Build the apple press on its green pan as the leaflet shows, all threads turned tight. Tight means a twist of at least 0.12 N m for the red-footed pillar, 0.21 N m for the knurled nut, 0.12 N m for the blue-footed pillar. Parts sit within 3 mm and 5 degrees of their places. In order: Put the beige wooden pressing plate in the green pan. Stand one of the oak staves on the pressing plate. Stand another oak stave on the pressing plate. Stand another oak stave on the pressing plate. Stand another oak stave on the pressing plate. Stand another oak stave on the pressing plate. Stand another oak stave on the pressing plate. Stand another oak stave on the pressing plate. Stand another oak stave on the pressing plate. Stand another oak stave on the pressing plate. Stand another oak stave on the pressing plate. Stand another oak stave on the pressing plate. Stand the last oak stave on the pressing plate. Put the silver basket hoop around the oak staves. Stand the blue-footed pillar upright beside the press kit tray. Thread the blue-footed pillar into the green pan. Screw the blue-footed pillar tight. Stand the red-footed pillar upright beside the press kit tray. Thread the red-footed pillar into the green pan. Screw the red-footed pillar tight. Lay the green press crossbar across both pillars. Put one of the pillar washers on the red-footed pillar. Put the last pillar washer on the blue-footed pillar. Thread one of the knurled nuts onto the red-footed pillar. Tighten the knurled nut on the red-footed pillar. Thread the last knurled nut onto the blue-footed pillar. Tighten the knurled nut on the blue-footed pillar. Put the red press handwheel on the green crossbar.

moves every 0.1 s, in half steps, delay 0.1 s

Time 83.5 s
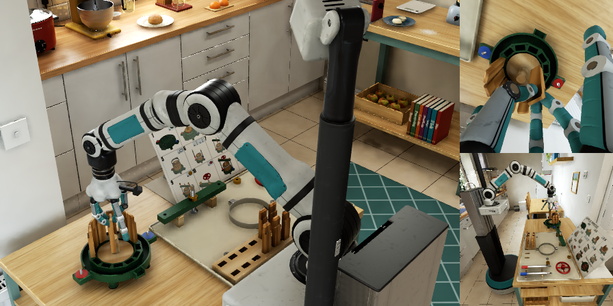C531 R416754588501600500406501465006t500489646i596469642m507510646r494509647l411471645e493642540

R434526492500426502500
R466530497500458502500
R492524499500486502500
hold
hold
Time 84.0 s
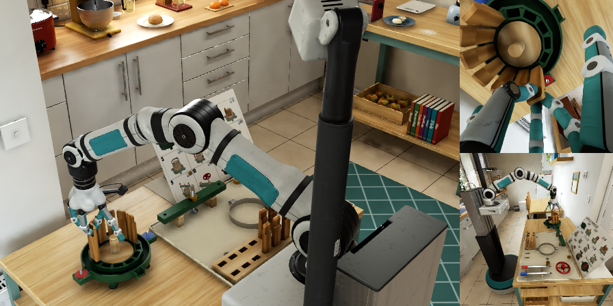C531 R404762586500600499430500429006t500489646i596469642m507510646r494509647l411471645e485655541

R502498498502500500500
R502498498
hold
R506500503500498500500
R506504503500494500500
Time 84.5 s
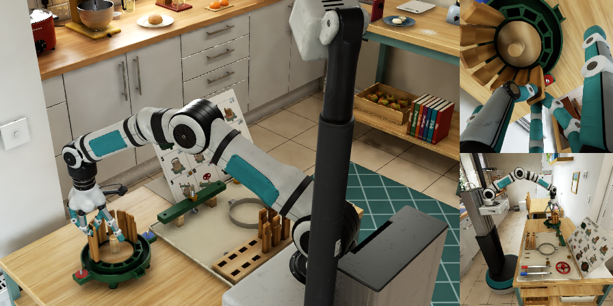C531 R404761586500600500430500429006t500489646i596469642m507510646r494509647l411471645e485655541

R504504502500494500500
R504502500
R504504500
R504506500
R504514500
